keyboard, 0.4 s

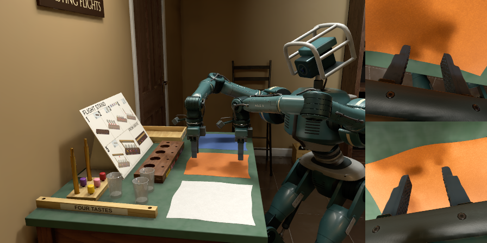R 42 441 1207, 1 100 0, 18 0 98, 46. L 224 442 1171, 0 100 1, 17 -1 99, 46. Base. Camera 488, -1 25 97, 100 3 0

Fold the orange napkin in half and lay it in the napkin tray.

R> f17 w2 L> d1 f17 w1 x1
